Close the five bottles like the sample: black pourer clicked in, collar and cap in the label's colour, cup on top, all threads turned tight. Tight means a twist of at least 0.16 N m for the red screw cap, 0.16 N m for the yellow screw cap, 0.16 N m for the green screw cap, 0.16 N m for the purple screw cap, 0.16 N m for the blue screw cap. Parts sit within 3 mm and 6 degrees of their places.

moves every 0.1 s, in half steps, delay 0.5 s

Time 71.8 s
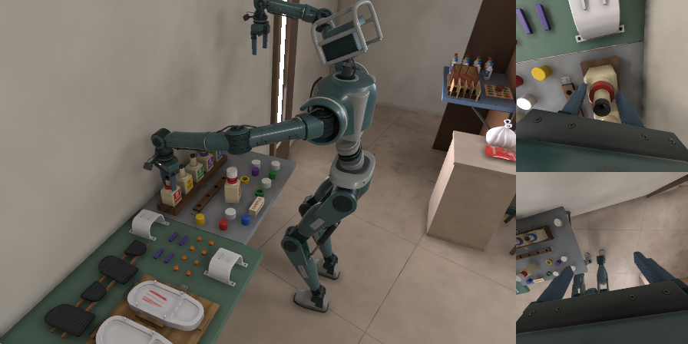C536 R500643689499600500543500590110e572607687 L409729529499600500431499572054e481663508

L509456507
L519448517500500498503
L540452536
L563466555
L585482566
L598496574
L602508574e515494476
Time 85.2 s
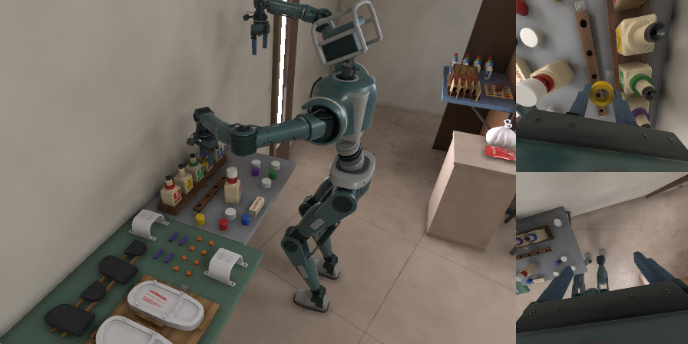C536 R500642689499600500543500590110e572607687 L438717557500600500431500572040e485656499

L483506494
L496510499
L500510500
L500506500
L500504500
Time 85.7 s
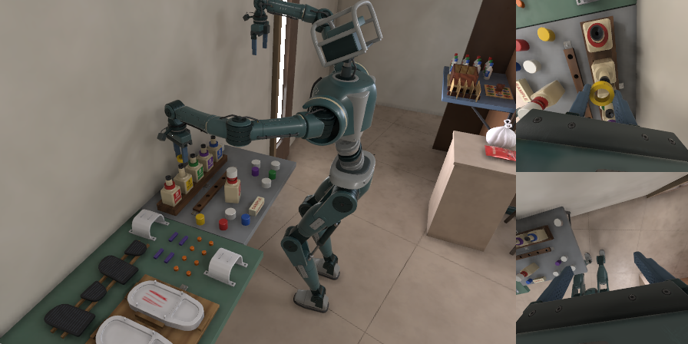C536 R499643689499600500543500590110e572607687 L418710549500600500431500572040e481654508

hold
L500502500
hold
hold
hold
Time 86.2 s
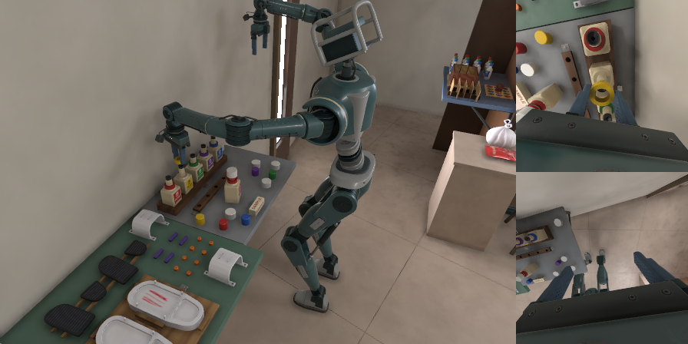C536 R500643689499600500543500590110e572607687 L418712549499600500431500572040e480655508

L500508500
L500520500
L500534500
L500542500
L500546500
L502546500
L500538500
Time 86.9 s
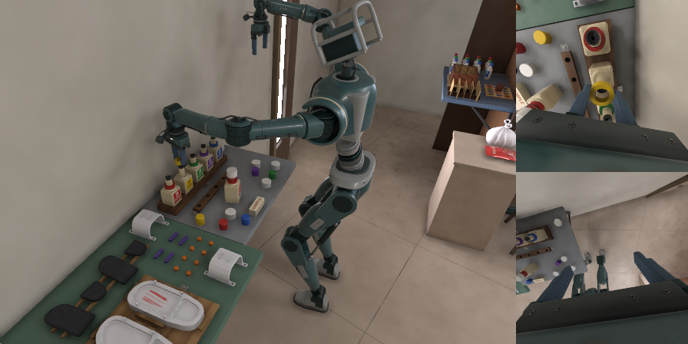C536 R500643689499600500543500590110e572607687 L418715549499600500431500572040e480656508

L500530500
L500520500
L502512500500500500514
L500504500
hold
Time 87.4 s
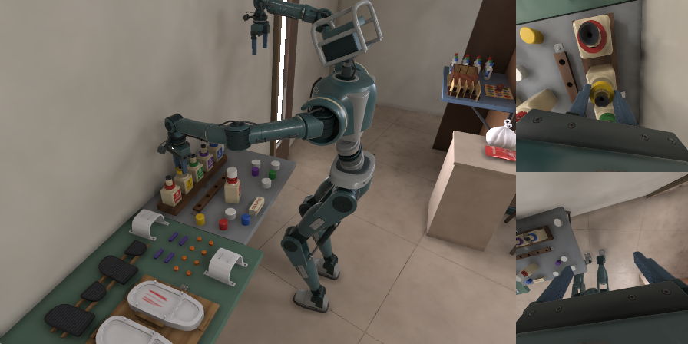C536 R499642689499600500543500590110e572607687 L418726549499600500431500572040e480661509

hold
L500500500
hold
hold
L500488500
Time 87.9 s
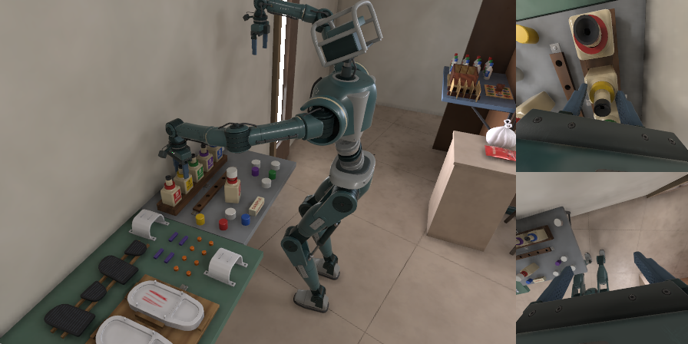C536 R499643689499600500543500590110e572607687 L418729549499600499431500572054e480662509

L500474500502498500500
L502452498502486502500
L503440495500472500494
L508448489500454500500
L513470482500438500500
L518486475500424500500e512488472
L522498472500414500500e514490470
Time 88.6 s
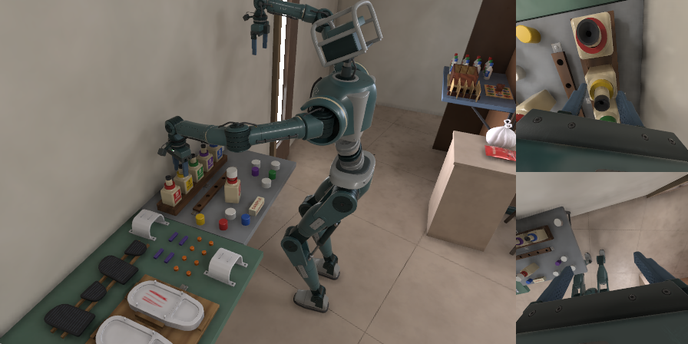C536 R499643689499600500543500590110e572607687 L418721549499600500425499567054e480660508

L526506470500412500500
L529510467502408500500
L531514465502408500500
L533518465500408498500
L537520462500408498500
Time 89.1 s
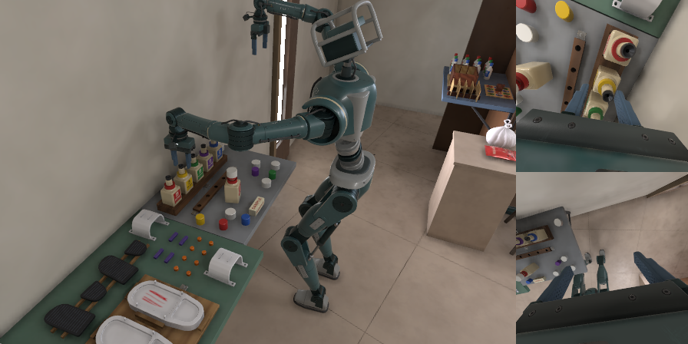C536 R500643689499600500543500590110e572607687 L423716543499600500400499506048e484655501

L542524457500408500500
L549530448500408500500
L556536441500408500500
L565542434502414500500
L572548426502424498500
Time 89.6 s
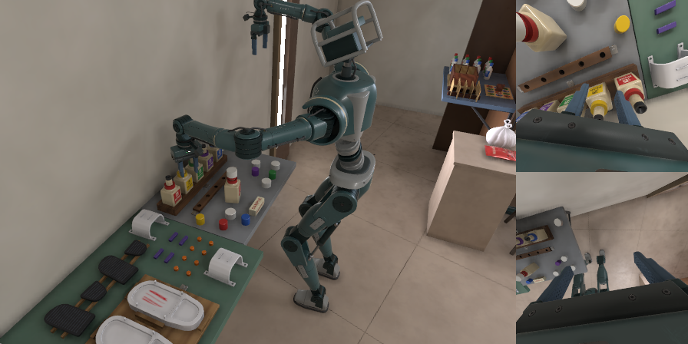C536 R499643689499600500543500590110e572607687 L431719534499600500425499434048e490657489

L577554420500438498500
L575554422500456500500
L565546434500472500500
L552538446500482498500
L537528462500490498500
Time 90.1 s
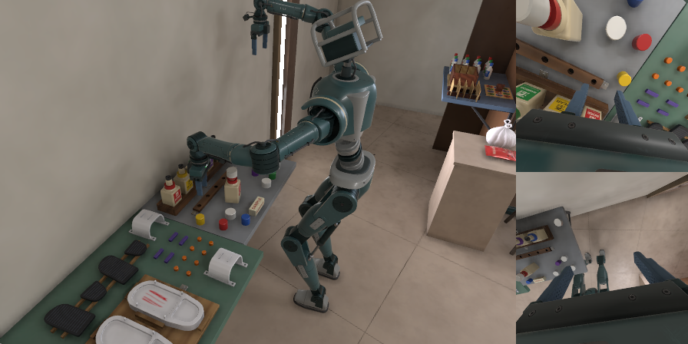C536 R500643689499600500543501590110e572607687 L447730517500600500496500400048e506661473

L521516479500494500500
L511510490
L503506495
hold
L498502500
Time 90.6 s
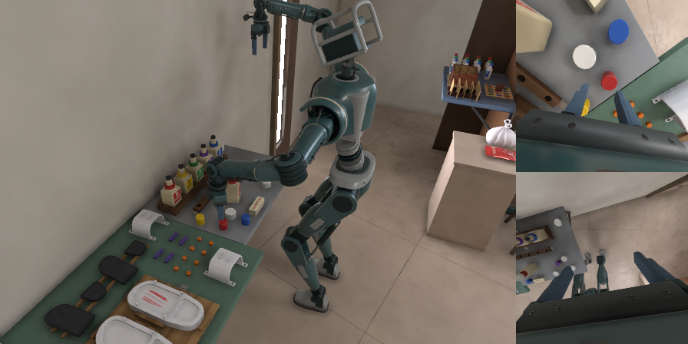C536 R500642689499600500543500590110e572607687 L463742500500600500523500403048e523661464

hold
L500500500
L500502500
L500520502
L500538502
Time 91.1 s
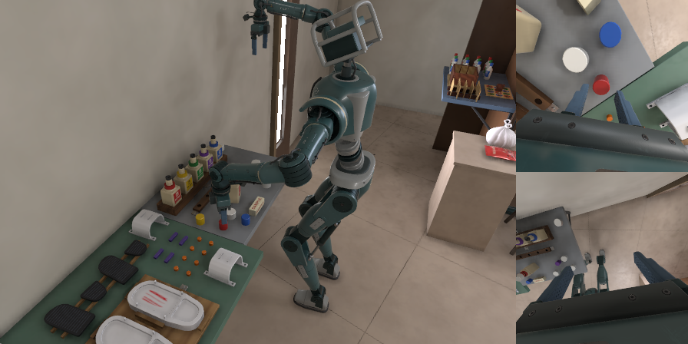C536 R500643689499600500543500590110e572607687 L464743499500600500524500403048e524661463

L500542502
L500538502
L500524500
hold
hold
L500498500500500500460
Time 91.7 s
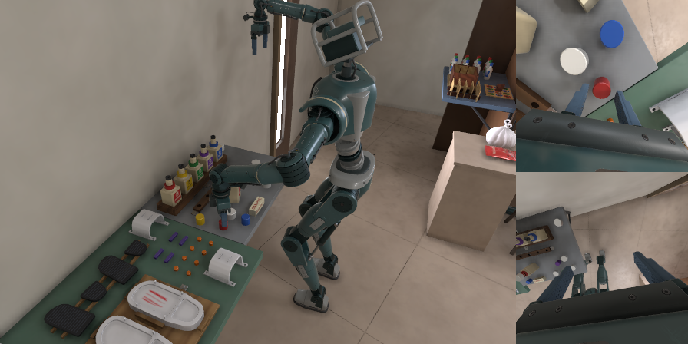C536 R499643689499600500543500590110e572607687 L464749499500600500524500403048e521662464

L500500500500500500460
L500500500500500500460
L500500500500500500464
hold
hold
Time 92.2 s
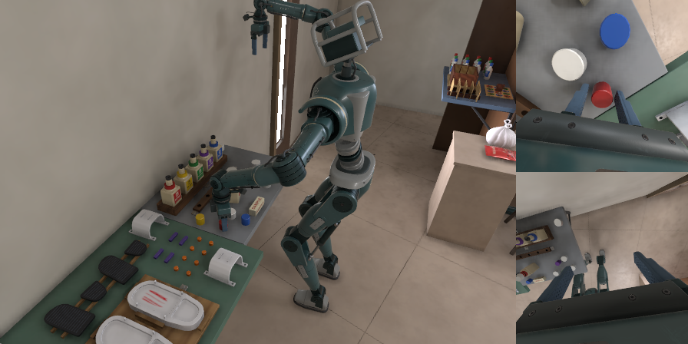C536 R500642689499600500543500590110e572607687 L464753499500600500524500403048e520662465

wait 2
L500488500
L496474501500494500500
L481456509500474500500
L465444520500450500500
L446438530500428500500
